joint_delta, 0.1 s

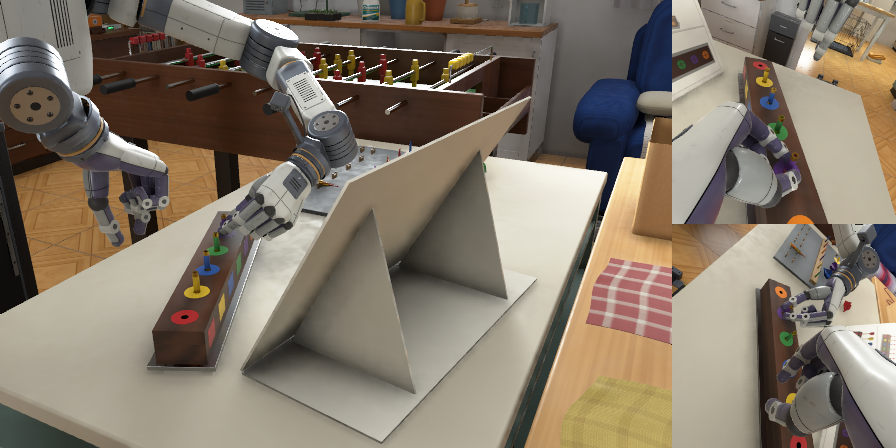R joints 69 80 -80 124 104 -53 -40, 397 -242 134, 0 0 -100, 25 97 0, 10, tips 15 29 124, 15 64 125, 6 43 74, -10 40 66, -22 39 60. L joints 66 22 -92 72 139 -60 -29, 437 -54 63, -76 -25 -60, -31 95 -1, 0, tips 16 -35 124, 16 -56 126, 6 -44 66, -10 -41 59, -22 -41 54. Torso joints 656. Base. Camera 833 -863 448, -25 88 -40, 96 27 0

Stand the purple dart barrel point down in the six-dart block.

R500500500500500500500499t500500500i500500500m500500499r500500500l500500500 L500500500500500500500512t500509500i499490499m500500502r500500502l500501502 B500500500
